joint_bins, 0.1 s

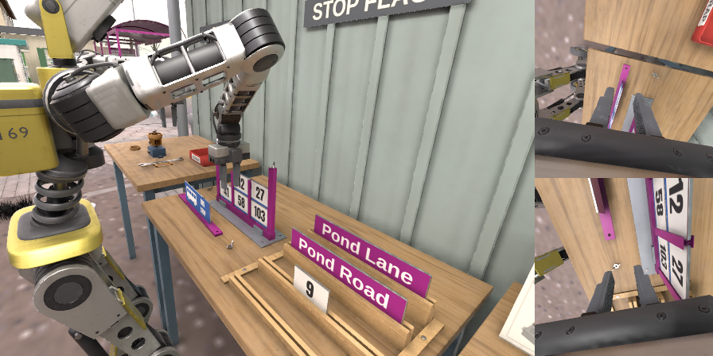R joints 117 25 -129 114 -76 57 167, 381 -102 183, 0 0 -100, 100 -1 0, 30. L joints 135 71 -124 120 106 -90 -46, 357 307 302, 0 0 -100, 100 -2 0, 30. Torso joints 436. Base. Camera -18 -779 493, 58 73 -35, 79 -61 3

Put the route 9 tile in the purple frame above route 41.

127 148 128 133 120 136 118 69 128 128 128 128 129 128 128 68 127 128 128 128
